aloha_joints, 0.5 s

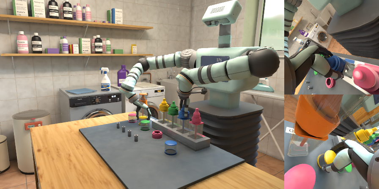R joints 64 63 -82 93 145 -85 -82, 380 -238 909, 0 -1 -100, -71 70 -1, 46, tips 13 9 105, 18 67 105, 3 67 106. L joints 82 52 -85 115 131 -60 -41, 319 44 1006, 0 1 -100, 55 84 1, 61, tips 14 -2 105, 17 -76 105, 3 -75 105. Torso joints 326. Base. Camera 979 761 1284, -50 -84 -19, -86 51 0
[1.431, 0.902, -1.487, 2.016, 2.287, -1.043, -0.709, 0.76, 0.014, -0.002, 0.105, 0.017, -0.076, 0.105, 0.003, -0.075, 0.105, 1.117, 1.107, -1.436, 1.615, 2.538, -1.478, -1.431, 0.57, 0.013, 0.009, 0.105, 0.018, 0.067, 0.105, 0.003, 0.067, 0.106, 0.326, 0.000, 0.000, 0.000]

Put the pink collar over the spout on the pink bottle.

[1.518, 0.993, -1.543, 2.146, 2.072, -0.814, -0.358, 0.74, 0.013, -0.003, 0.105, 0.018, -0.076, 0.105, 0.003, -0.076, 0.105, 1.206, 1.185, -1.423, 1.709, 2.617, -1.532, -1.338, 0.34, 0.014, 0.032, 0.101, 0.017, 0.054, 0.103, 0.003, 0.058, 0.104, 0.326, 0.000, 0.000, 0.000]
